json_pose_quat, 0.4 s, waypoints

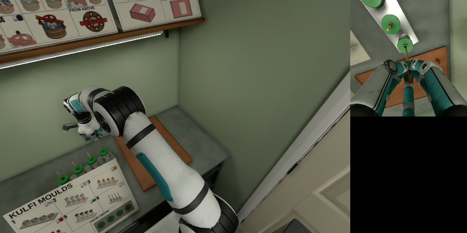R 717 156 217, 9 -4 -100, 30 -95 6, 1, tips 0 -8 147, 9 -2 147, 5 8 147, -5 7 147, -8 -3 147. Base. Camera 11 141 912, 59 -42 -69, -57 -82 0
{"arm": {"position": [0.717, 0.156, 0.217], "rotation": [0.026, 0.987, 0.152, 0.040], "gripper": 0.001, "thumb": [0.000, -0.008, 0.147], "index": [0.009, -0.002, 0.147], "middle": [0.005, 0.008, 0.147], "ring": [-0.005, 0.007, 0.147], "little": [-0.008, -0.003, 0.147]}, "base": [0.000, 0.000, 0.000]}

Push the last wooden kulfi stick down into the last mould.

{"arm": {"position": [0.717, 0.155, 0.177], "gripper": 0.000, "thumb": [0.000, -0.004, 0.145], "index": [0.004, -0.001, 0.145], "middle": [0.000, 0.003, 0.144], "ring": [0.000, 0.001, 0.143], "little": [-0.002, -0.001, 0.143]}}
